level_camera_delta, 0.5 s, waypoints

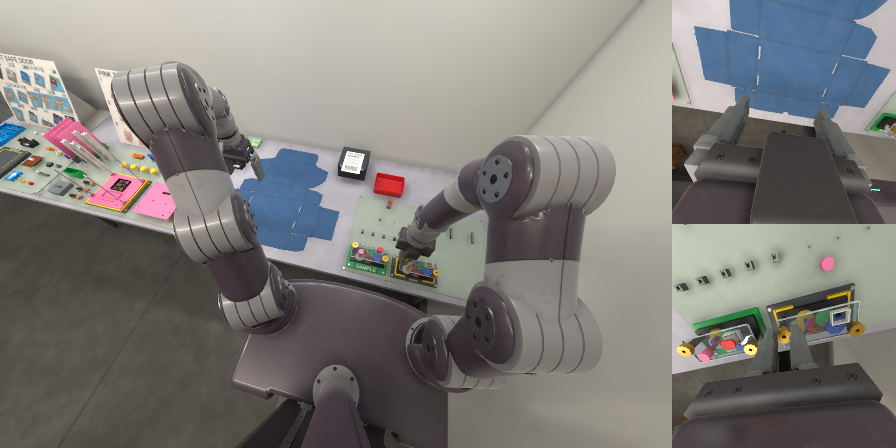R 222 664 266, 0 100 -1, 95 -1 -31, 20. L -288 538 495, 0 100 0, 97 0 -24, 94. Base. Camera 750, 0 87 50, 100 0 0

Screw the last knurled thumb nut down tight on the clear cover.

R498510500500500500480 L501500500 B500500500
